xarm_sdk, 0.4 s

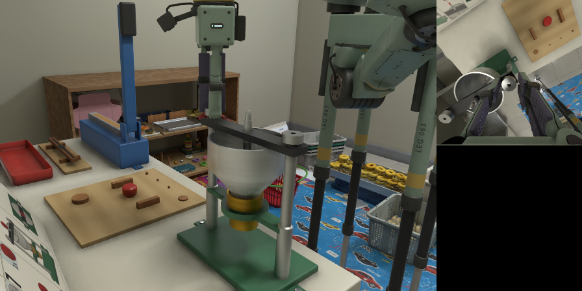R 715 0 1041, 0 0 -100, -58 -81 0, 34. Camera 1096 428 1158, -64 -70 -31, -74 67 1
arm.set_servo_cartesian([714.6, 0.5, 1040.8, -179.9, 0.4, -35.6])
arm.set_gripper_position(242)

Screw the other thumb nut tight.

arm.set_servo_cartesian([714.7, 0.3, 1040.5, -179.6, 0.1, 14.1])
